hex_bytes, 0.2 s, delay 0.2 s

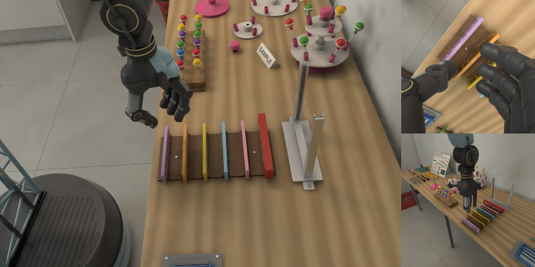R -150 608 597, 4 100 1, 79 -4 62, 29, tips 0 -28 176, 30 24 178, 0 24 178, -30 24 178. Camera 762, -7 75 65, 100 10 0

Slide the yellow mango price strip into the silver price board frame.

79A8D38727D27EB9D2E2F8007DE8228007E780B8007E780B8007E780B
